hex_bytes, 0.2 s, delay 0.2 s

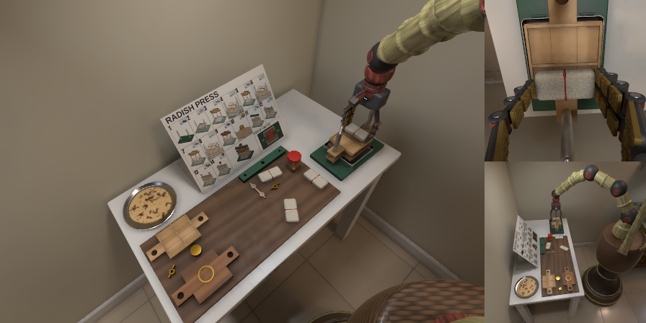R 351 692 671, 0 100 0, -61 0 79, 81. Camera 801, -6 78 62, 100 8 0

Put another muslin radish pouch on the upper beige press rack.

8008008008008008004E7
